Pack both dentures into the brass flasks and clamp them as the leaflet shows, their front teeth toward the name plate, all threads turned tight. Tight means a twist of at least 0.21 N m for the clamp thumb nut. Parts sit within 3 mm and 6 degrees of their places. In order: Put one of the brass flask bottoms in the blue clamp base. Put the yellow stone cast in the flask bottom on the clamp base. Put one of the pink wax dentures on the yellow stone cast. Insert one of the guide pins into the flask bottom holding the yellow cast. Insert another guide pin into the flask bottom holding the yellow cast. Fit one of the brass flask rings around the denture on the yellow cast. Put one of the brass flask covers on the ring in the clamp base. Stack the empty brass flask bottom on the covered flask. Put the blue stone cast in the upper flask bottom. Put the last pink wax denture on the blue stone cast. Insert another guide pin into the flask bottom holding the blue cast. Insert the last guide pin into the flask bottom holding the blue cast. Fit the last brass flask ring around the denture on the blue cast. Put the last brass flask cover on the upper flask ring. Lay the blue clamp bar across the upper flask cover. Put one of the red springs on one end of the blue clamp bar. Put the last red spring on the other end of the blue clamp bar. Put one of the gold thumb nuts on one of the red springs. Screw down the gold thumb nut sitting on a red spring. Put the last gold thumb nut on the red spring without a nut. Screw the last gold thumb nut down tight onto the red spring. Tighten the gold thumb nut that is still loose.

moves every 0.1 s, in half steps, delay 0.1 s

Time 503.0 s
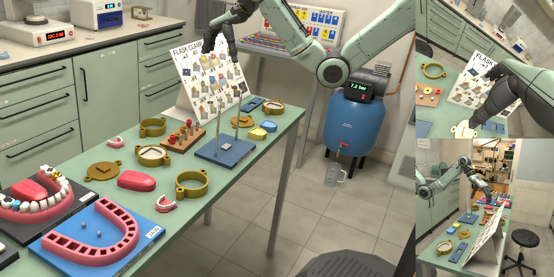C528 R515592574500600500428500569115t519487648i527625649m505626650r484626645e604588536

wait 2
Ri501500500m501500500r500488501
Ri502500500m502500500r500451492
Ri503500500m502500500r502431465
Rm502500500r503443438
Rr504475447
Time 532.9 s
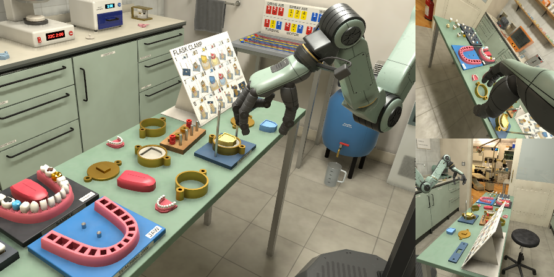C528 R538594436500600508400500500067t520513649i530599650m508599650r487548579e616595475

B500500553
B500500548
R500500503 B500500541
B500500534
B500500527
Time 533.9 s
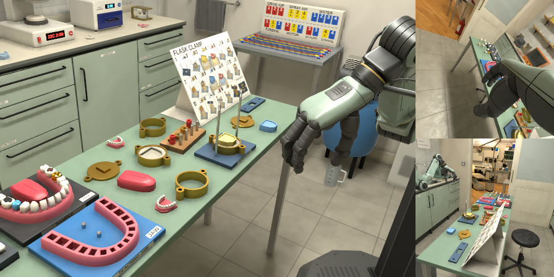C528 R556593405498600508403500476067t520513649i530599650m508599650r487548579e625595460

B536500500
B545500500
B550500500
B551500500
B547500500
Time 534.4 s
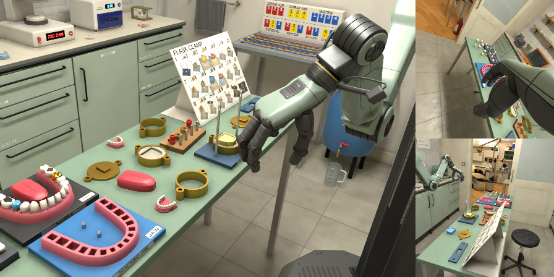C528 R533594404498600508403500476067t520513649i530599650m508599650r487548579e605595460

B540500500
B531500500
B518500500
hold
hold
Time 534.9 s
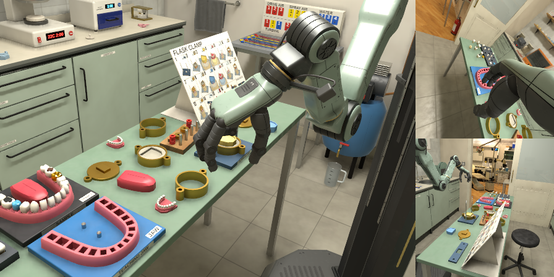C528 R515594404499600508403500476067t520513649i530599650m508599650r487548579e585595460

R500504508t500501500i500499500m500499500 B500500500
R483516517500502500500t500505500i500496500m500495500
R473524524499502499500t500508500i500493500m500492500
R475524523497502500500t500510500i500490500m500490500
R480522523t500511500i500489500m500489500
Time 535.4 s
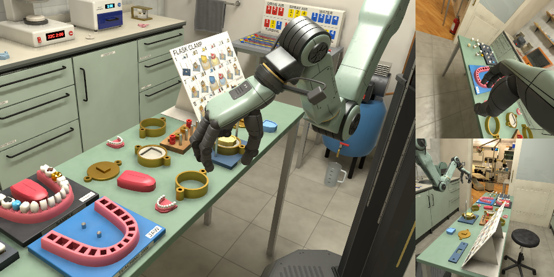C528 R513597407499600507403500477058t520517649i530595650m508594650r487548579e585596462

R483518523500502500500t500510500i500489500m500489500
R480520523499504499500t500510500i500494500m500494500
R476524524t500503500i500494500m500494500
R476524524499502501500t500503500
R480522523499502501500i500497499m500498499
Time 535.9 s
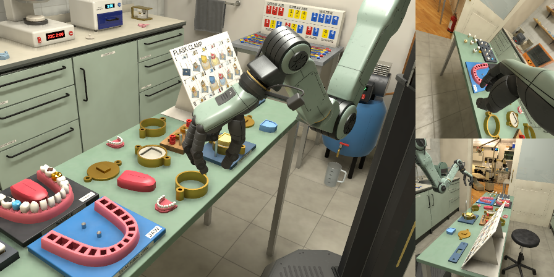C528 R507603414499600506402501480029t520532649i530580650m508580650r487548579e585599468

R482520522t500509498i500495498m500496498r500500498
R480522523500502500500t500502500i500499500m501500500r500500501
R477522523497504500500t500502499i500499500m500499500r500500501
R476522524t500498501i500502501m500501501
R477522523500502500500
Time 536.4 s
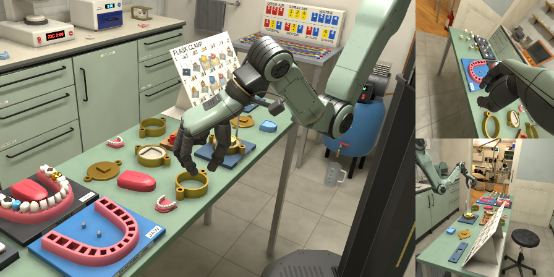C528 R501610420500600504402500482021t520536648i530576650m508577649r487548580e585600473

R480522523500502500500
R480522523499502501500t500499500
R479522524499502501500
R476524524499504501500
R472530528497504500500
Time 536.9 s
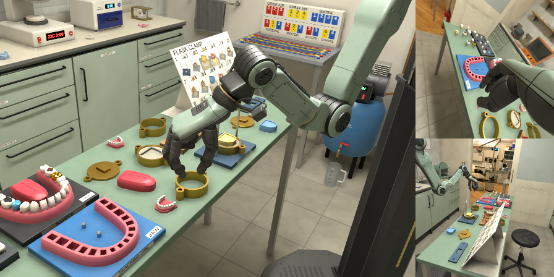C528 R495616427500600504401500484024t520534649i530577650m508578650r487548580e585602477

R462542539497504500500
R453556550497504500500
R452568554497506500500
R455576551
R462580542499504501500
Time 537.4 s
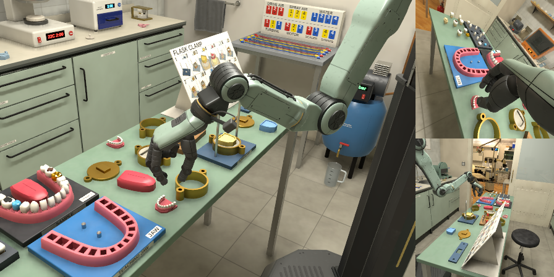C528 R485629437501600501401501488024t520534649i530577650m508578650r487548580e584603483

R471576531499504501500
R482560522
R489540512
R496520504
R499506501
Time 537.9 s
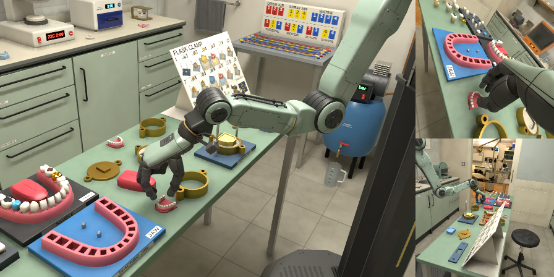C528 R477647445501600500401501490024t520534649i530577650m508578650r487548580e584603486

hold
hold
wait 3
R494514500499502501500
R490526498
R492528500
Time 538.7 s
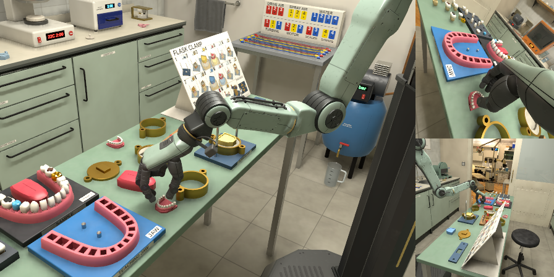C528 R477649445500600500400500491024t520534649i530577650m508578650r487548580e585603487

R496522498
R500512500
hold
hold
R500500500
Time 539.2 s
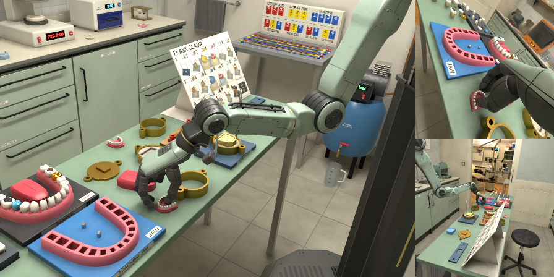C528 R476653445500600500400500491024t520534649i530577650m508578650r487548580e584603486

Rt500502500i500498500m500498500
Rt500505500i500494500m500495500
Rt500505500m500495500
Rt500505500i500494500m500494500
Rt500504500i500494500m500494500
Rt500504500i500494500m500494500
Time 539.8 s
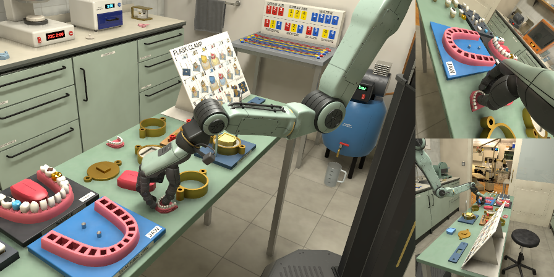C528 R476653445500600500400500491011t520540649i531570650m508571650r487548580e584603486

Rt500504500i500493500m500494500
Rt499500500i500499500m500494500
Rt500504499i499497499m500499499
Rt501509497i499496498m500499498r500500497
Rt501508497m500500498r500500496
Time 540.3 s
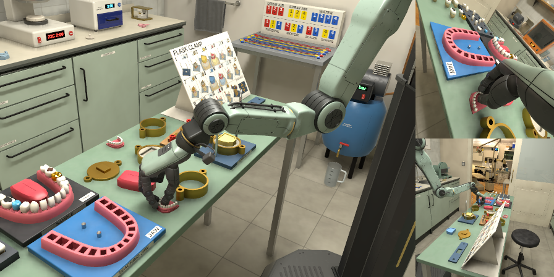C528 R476653445500600500400500491005t519541649i531566651m508565650r487548580e584603486

Rt501508498i499495499m500497499
Rm500496499r500500496
Ri499495498
Rr500500497
R500498500r500501497
